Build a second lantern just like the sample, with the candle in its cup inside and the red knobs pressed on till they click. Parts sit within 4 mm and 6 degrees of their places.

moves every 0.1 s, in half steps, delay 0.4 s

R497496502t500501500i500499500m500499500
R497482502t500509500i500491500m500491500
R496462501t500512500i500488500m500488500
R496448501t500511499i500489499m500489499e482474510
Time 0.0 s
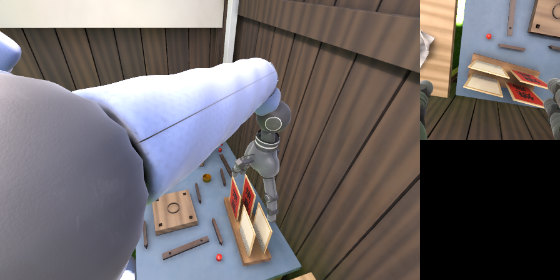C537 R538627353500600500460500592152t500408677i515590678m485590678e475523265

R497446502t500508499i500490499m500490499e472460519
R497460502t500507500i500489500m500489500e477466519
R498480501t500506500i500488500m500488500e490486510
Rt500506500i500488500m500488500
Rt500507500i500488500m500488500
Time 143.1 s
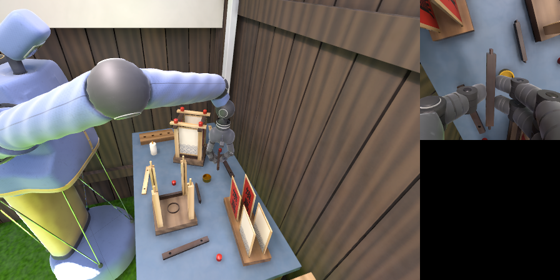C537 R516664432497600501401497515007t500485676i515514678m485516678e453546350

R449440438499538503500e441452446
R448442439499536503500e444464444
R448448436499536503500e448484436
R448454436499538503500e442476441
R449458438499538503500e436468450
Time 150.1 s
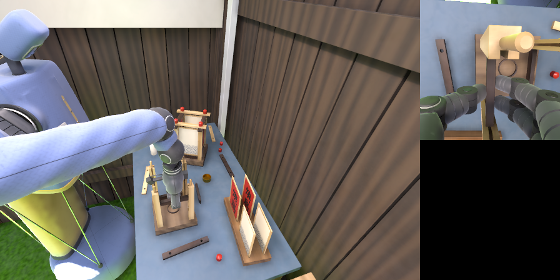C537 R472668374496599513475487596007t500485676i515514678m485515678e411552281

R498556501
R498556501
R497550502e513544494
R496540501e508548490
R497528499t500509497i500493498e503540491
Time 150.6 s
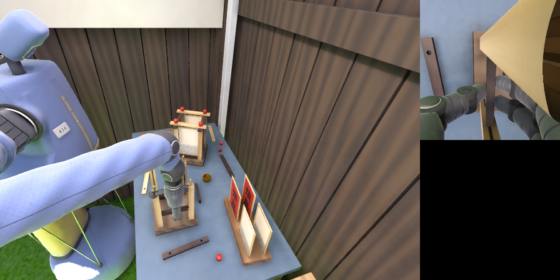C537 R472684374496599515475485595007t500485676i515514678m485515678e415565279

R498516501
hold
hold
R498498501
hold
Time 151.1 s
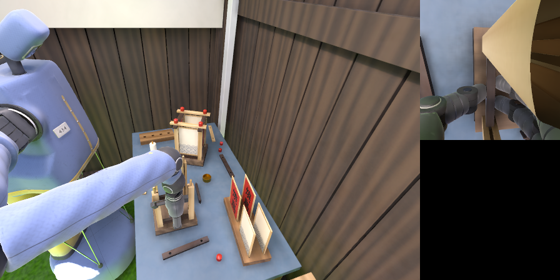C537 R472697374496599515475485596007t500485676i515515678m485516678e418575277

Rt500506497i500494498m500493497
Rt500502499i500498499m500498499
Rt500499500i500501500m500501500
Rt500498500i500502500m500502500
Rt500496500i500503500m500503500
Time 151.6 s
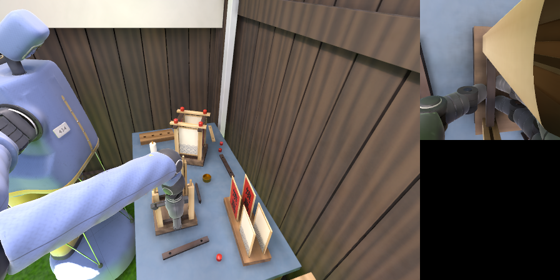C537 R472698374496599515475485595007t500486676i515515678m485516678e418576277

Rt500495500i500504500m500504500
Rt500494500i500505500m500505500
Ri500503500m500502500
Rt500497500
Rm500499500
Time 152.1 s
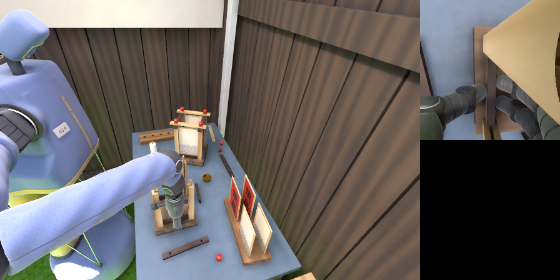C537 R472698374496599515475485596012t500483676i515517679m485519678e418576277

hold
hold
hold
R498476504
R498452504
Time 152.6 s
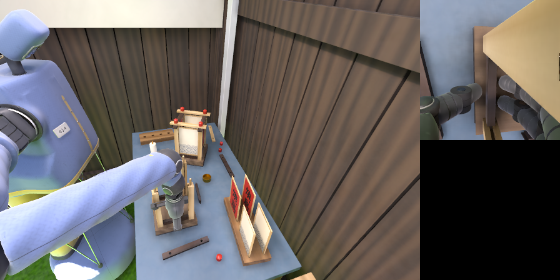C537 R472698374496599515475485596022t500477676i515521679m485522678e418576277

R499424503
R498406501e479460498
R498394501e476450500
R498390504e477452502
R498388504e478454503
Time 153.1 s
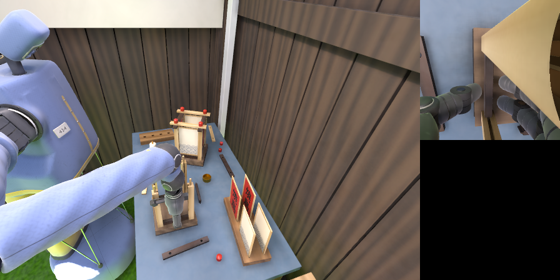C537 R472692374496599515475485596022t500477676i515521679m485521678e417574277

R499388503e480454506
R503390508499494503500e486454512
R505392514499488503500e492450520
R510402525501478502500e496432537
R516414533501470502500e494404555
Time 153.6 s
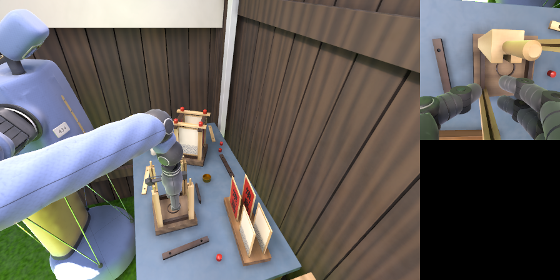C537 R472663374497599515474485596022t500477676i515521679m485521678e410561277

R518432536501464502500e500406563
R518450536501462502500e512438555
R520466535501464502500e523464547
R518474533502464503500e526474545
R518480536504464502500e529478545
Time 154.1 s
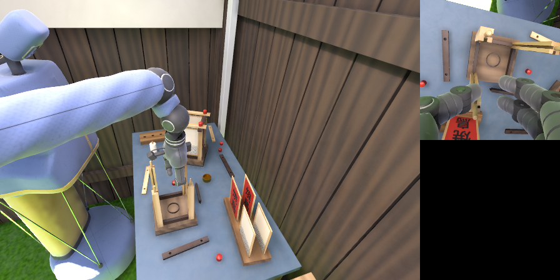C537 R475638380493599515457484589022t500477676i515521679m485521678e407543285

R516484537503464501500
R516488537501464502500
R516492537501462502500
R518496536501464502500
R518498536501464502500
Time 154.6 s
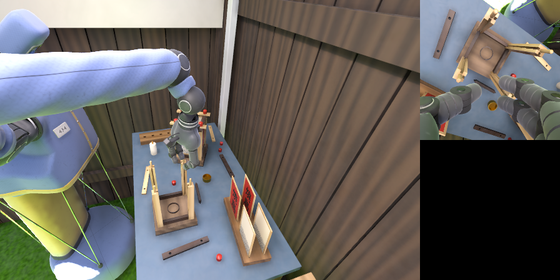C537 R480630389486598513430480568022t500477676i515521679m485521678e413530299

R518502536501464502500e528482561
R516502537501464502500
R516504537500464500500
R516510537500464500500
R516514537501464502500
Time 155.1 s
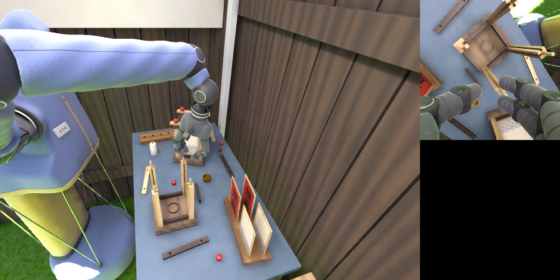C537 R485629398479597509411478539022t500477676i515521679m485521678e421524315

R516516537499462503500
R518520536499462503500
R515528536501464502500
R513548530500470500500
R510572525498476501500
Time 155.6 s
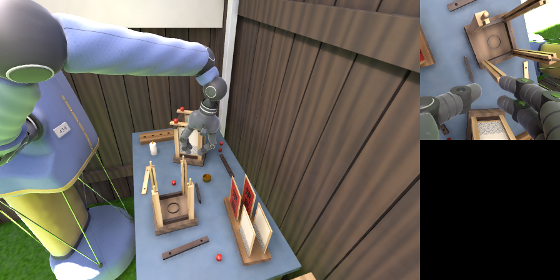C537 R490633408475597502403475506022t500477676i515521679m485521678e428520333

R506590515500486500500
R502600506
R497604499
R496604501
R497604502
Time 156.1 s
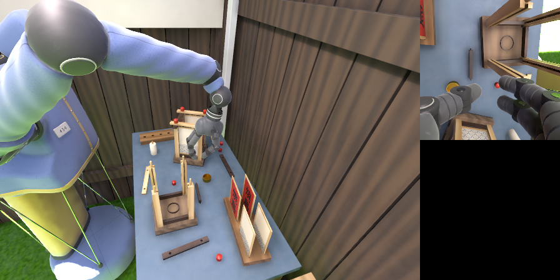C537 R495647415473596494406472479022t500477676i515521679m485521678e437523349

R497604502e546592482
R498602501499500498500e543594482
R499600498e536580492
R498578501e526556499
R497554502e517540500
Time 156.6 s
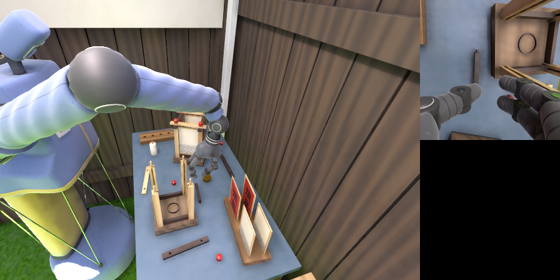C537 R495676415474596494406473478022t500477676i515521679m485521678e449540347

R497526502
hold
hold
hold
hold
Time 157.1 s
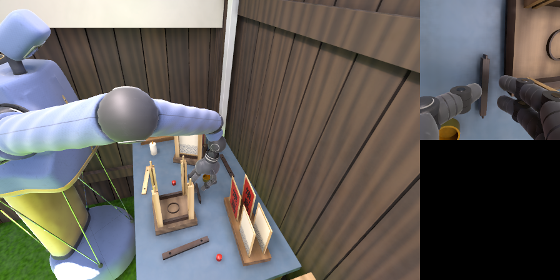C537 R495698415474596493406473478022t500477676i515521679m485521678e457558345

R498516501t500501500i500499499m500499500
R499534498502502499500e512540489
R497536499e515554483
R497526499e511546485
R497514502499500498500e508528497
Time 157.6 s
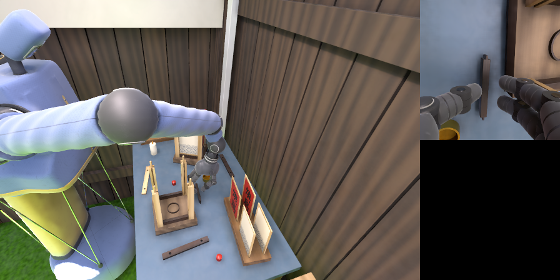C537 R495698415474596494406473478022t500477676i515521679m485521678e457559345

hold
hold
R498496501
Rt500504500i500497500m500496500
Ri500496500
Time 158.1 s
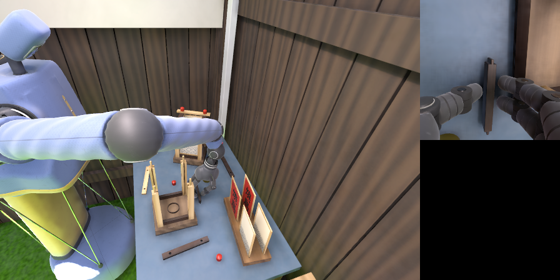C537 R495706415475597494406474479020t500478676i515520678m485521678e460568342

Rt500505500m500495500
Rt500504500i500496500m500495500
Rt500504500i500496500m500495500
Rt500499500i500496500m500501500
Rt500502499i500499500m500498499
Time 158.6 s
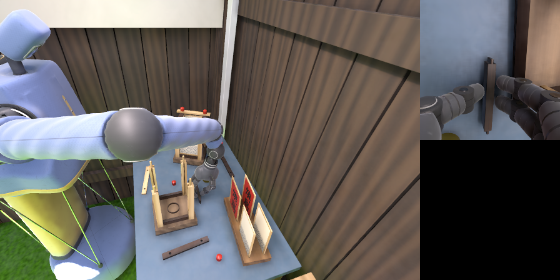C537 R495706415475597494406474479014t500481676i515518678m485517678e460568342

Rt500506498i500497499m500495498
Rt500510496i500495497m500492497
Rt500510496i500494497
Rt500510496i500493497m500492497
hold
hold
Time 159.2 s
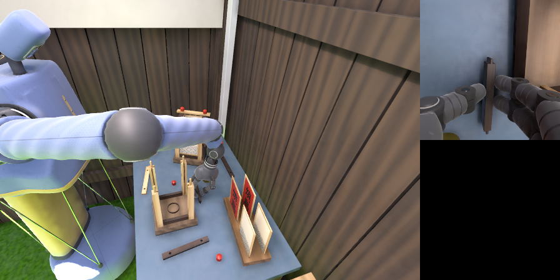C537 R495706415475597494406474479009t500483677i515515678m485515678e460568342

R498476501
R498452501
R497424502
R497406502
R499398503e477440502
R499396503
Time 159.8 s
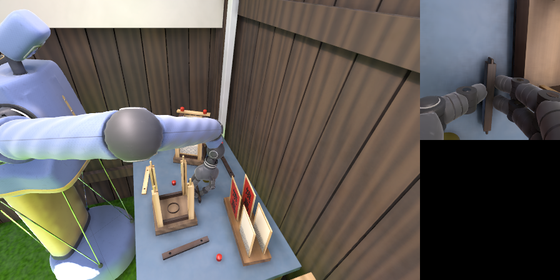C537 R495704415475597494406474479008t500484676i515515677m485514678e459567342

R498396504
R497396502e474442511
R499394503e465418527
R499394503e463418531
R498394504e466434524
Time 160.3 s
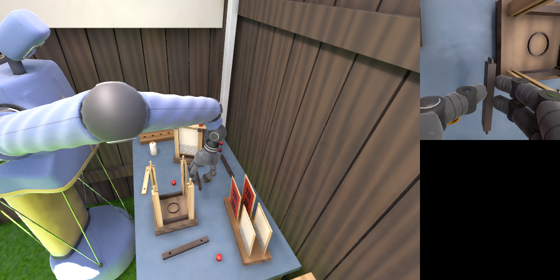C537 R495680415476597494406475479007t500484676i515515677m485514678e453552340

R496398498e459430526
R488406479498498501500e448422519
R477418460498496501500e446436496
R467436438500494500500e448456468
R461454423500492500500
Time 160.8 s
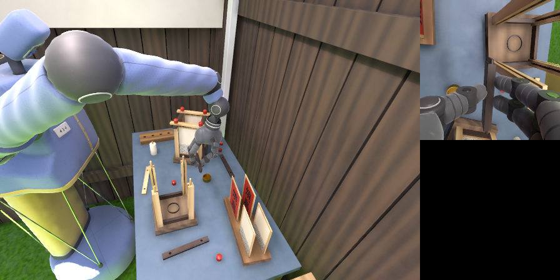C537 R495652415475597494406475479007t500484676i515515677m485514678e443532344

R462478424498492501500
R468500437498492501500
R482516467
R492522491
R497514502
